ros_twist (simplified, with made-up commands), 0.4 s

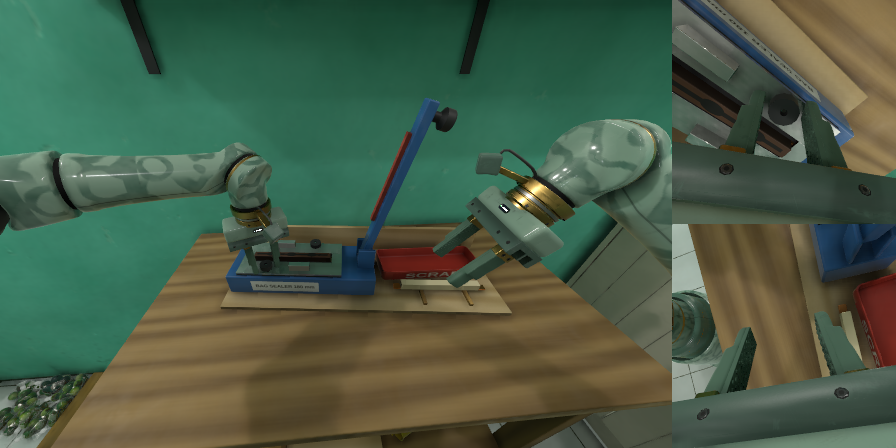R 458 -173 185, 2 58 -81, 100 -2 1, 55. L 547 161 89, 1 0 -100, -46 89 0, 35. Base. Head 1 34. Camera 197 2 434, 83 2 -56, 2 -100 0

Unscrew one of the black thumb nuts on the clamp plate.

right_twist: {linear: {x: 0.000, y: 0.000, z: 0.000}, angular: {x: 0.00, y: 0.00, z: 0.00}}
right_gripper: {position: 0.055}
left_twist: {linear: {x: 0.001, y: 0.000, z: 0.000}, angular: {x: -0.01, y: 0.01, z: -0.55}}
left_gripper: {position: 0.035}
cmd_vel: {linear: {x: 0.000, y: 0.000}, angular: {z: 0.000}}
head: {pan: 0.00, tilt: 0.00}
